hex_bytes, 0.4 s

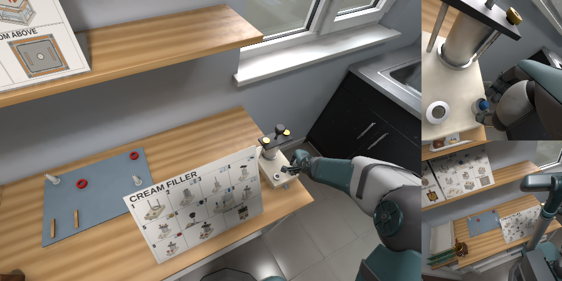R 336 716 375, 0 100 0, 31 0 95, 28, tips 15 24 124, 21 68 125, 4 66 124. Base. Head 72 54. Camera 787, 0 81 58, 100 0 0

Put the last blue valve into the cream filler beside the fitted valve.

8017FF7AD800800800B557FF8118018017EF80A7FB804810800800800800800
